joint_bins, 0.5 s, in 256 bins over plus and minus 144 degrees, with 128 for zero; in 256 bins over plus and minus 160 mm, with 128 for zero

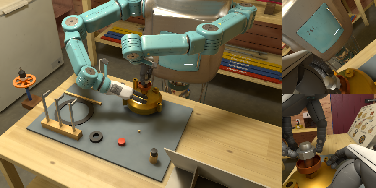R joints 82 49 -91 88 144 -61 -33, 425 -122 85, -62 41 -67, 48 87 9, 65, tips 18 7 125, 21 86 125, 6 88 124. L joints 100 -19 -89 45 124 -109 -116, 390 -98 150, 0 0 -100, 99 -11 0, 35, tips 16 -22 124, 22 -71 126, 4 -72 125. Torso joints 287. Base. Camera 1243 112 792, -75 -20 -64, -27 96 1

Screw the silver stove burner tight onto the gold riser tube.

128 128 128 128 128 128 128 170 128 128 128 128 128 128 128 128 128 129 144 127 153 131 156 165 127 128 133 128 128 122 128 128 124 128 128 128 128 128
